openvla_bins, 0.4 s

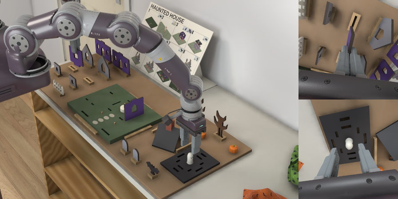R 136 153 1632, 2 84 54, -60 -42 68, 44. L -321 -218 2147, 1 84 54, 69 -40 60, 6. Base. Camera 1107, -2 -84 -54

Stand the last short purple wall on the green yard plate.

128 128 128 128 128 128 119 177 160 66 126 48 76 0 128 128 128
